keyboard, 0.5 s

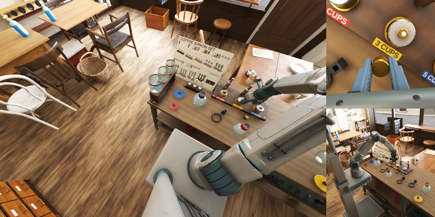R 560 655 382, -2 99 17, 99 -1 13, 25. Base. Camera 1520, 0 89 45, 100 0 0

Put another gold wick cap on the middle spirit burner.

> d34 f7 w41 e7 x10
